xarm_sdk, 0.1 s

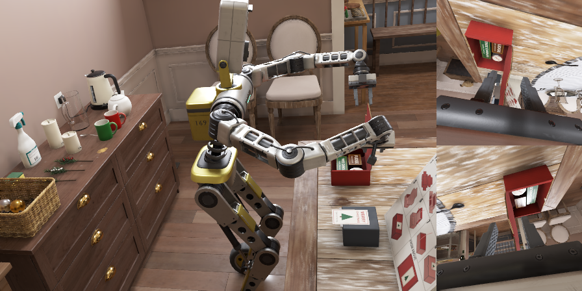R 560 -145 209, 0 67 -75, -100 2 1, 44. L 561 235 218, 2 -67 -75, 100 -1 3, 44. Base. Camera 396 -1500 996, -25 85 -47, 97 20 -15
right.set_servo_cartesian([559.6, -144.9, 209.4, 179.0, 41.8, -91.5])
right.set_gripper_position(338)
left.set_servo_cartesian([561.2, 234.7, 218.3, 177.3, 41.8, 87.7])
left.set_gripper_position(343)
base.move(0.0, 0.0, 0.0)

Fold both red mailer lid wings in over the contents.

right.set_servo_cartesian([559.6, -133.5, 198.4, 179.1, 41.8, -91.5])
left.set_servo_cartesian([562.8, 223.4, 204.3, 179.2, 41.8, 88.9])
left.set_gripper_position(320)
